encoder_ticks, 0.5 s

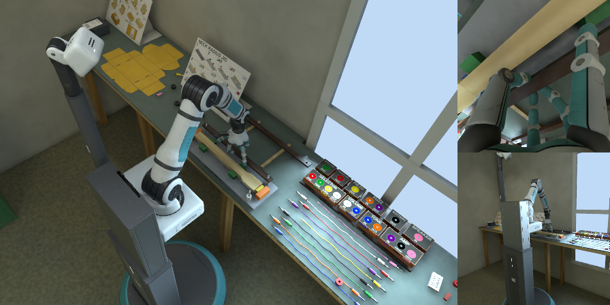R joints -11 33 111 1 35 10, 544 100 73, 0 1 -100, 100 0 0, 25, tips 0 -22 147, 100 -32 140, 12 16 145, -12 16 145, -89 -29 145. Torso joints 754. Base. Camera -273 -657 1446, 44 44 -78, 73 -68 3
1920,2429,3317,2062,2443,2163,25,0,-22,147,100,-32,140,12,16,145,-12,16,145,-89,-29,145,754,0,0,2048

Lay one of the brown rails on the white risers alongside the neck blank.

1920,2454,3314,2062,2421,2162,10,0,7,127,100,-32,140,17,-6,136,-18,-5,136,-89,-29,145,754,0,0,2048
